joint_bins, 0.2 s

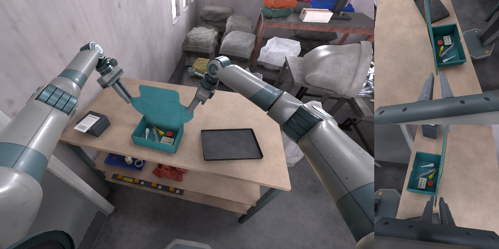R joints 70 9 -69 70 76 -77 -29, 712 82 190, 4 40 -91, 99 -12 0, 18. L joints 69 32 -42 34 75 -99 -101, 752 409 179, -5 -42 -91, -99 12 0, 18. Torso joints 855. Base. Camera 136 14 738, 65 9 -75, 14 -99 0

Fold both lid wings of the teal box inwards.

127 127 128 126 127 129 127 35 123 127 129 131 128 131 129 36 128 128 128 128
